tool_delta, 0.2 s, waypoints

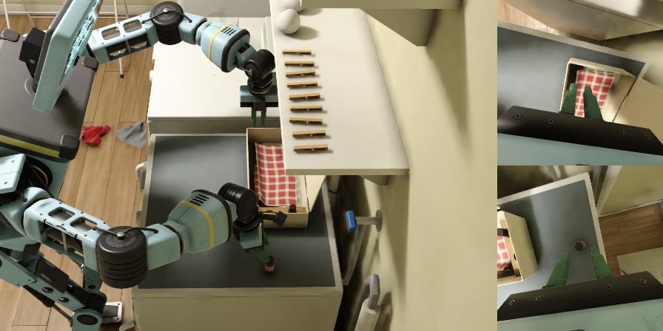R 64 1257 891, 34 94 1, 2 0 -100, 40. L 54 1231 1346, 1 100 0, 100 -1 2, 15. Base. Camera 1359, 1 73 69, 100 -2 0

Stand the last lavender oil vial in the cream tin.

R500500511 L500500500 B500500500
